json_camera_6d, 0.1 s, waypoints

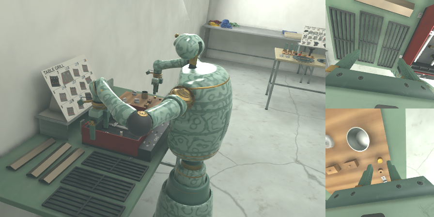R -55 -128 2314, -11 90 42, 30 -38 88, 40. L -285 102 1359, -9 91 42, 31 -37 88, 110. Base. Camera 925, 10 -90 -42
{"right": {"position": [-0.055, -0.128, 2.314], "rotation": [-0.949, -0.221, 0.226, 0.297, -0.376, 0.878], "gripper": 0.040}, "left": {"position": [-0.285, 0.102, 1.359], "rotation": [-0.947, -0.208, 0.245, 0.308, -0.371, 0.876], "gripper": 0.110}, "base": [0.000, 0.000, 0.000]}

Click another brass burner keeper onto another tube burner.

{"right": {"position": [-0.056, -0.120, 2.318], "rotation": [-0.944, -0.223, 0.242, 0.312, -0.375, 0.873], "gripper": 0.040}, "left": {"position": [-0.285, 0.102, 1.359], "rotation": [-0.947, -0.207, 0.245, 0.308, -0.371, 0.876], "gripper": 0.110}, "base": [0.000, 0.000, -0.001]}
